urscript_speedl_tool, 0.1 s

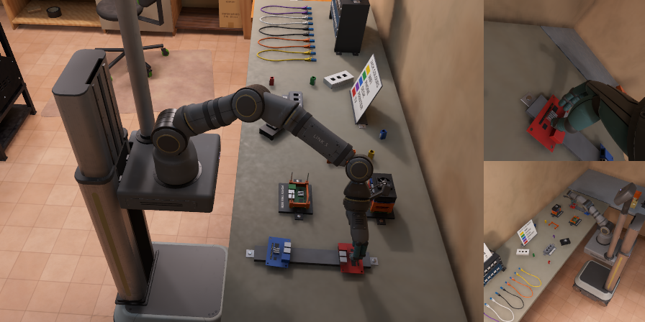R 295 953 652, 0 100 0, -7 0 -100, 25, tips 13 21 105, 18 58 105, 4 58 105. Base. Camera 1000, 0 70 71, 100 -1 0

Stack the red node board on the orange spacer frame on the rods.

speedl(in_tool([-0.003, -0.002, 0.038, 0.00, 0.00, 0.00]), a=5)
rq_move(177)
set_thumb([0.000, 0.000, 0.000])
set_index([0.000, 0.000, 0.000])
set_middle([0.000, 0.000, 0.000])
set_base([0.000, 0.000, 0.00])
